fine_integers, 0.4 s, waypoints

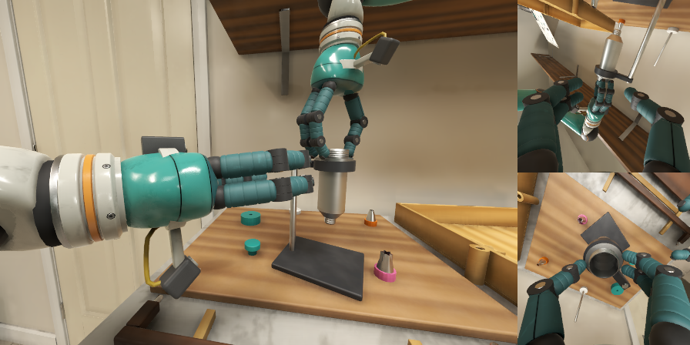R 474 -190 223, -1 0 -100, -27 96 0, 50, tips 0 -34 145, 12 34 146, -12 33 146. L 407 -73 192, 44 -90 0, 88 43 -20, 60, tips 0 39 145, 12 -38 147, -12 -38 147. Base. Head -10 8. Camera 199 -16 225, 98 -17 -14, -17 -99 0
47379,-19017,22306,4205,-31018,-38,5046,0,-3387,14529,1152,3390,14621,-1152,3346,14610,40730,-7277,19199,7331,14932,-10234,5974,0,3890,14532,1152,-3800,14663,-1151,-3788,14652,0,0,0,-1733,1399

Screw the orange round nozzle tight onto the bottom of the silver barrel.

47447,-19230,24008,4207,-31026,-33,5030,0,-3459,14532,1152,3363,14628,-1151,3346,14710,40738,-7267,19192,7332,14929,-10231,6021,0,3952,14535,1152,-3832,14666,-1151,-3820,14655,-12,-12,-1,-1722,1394
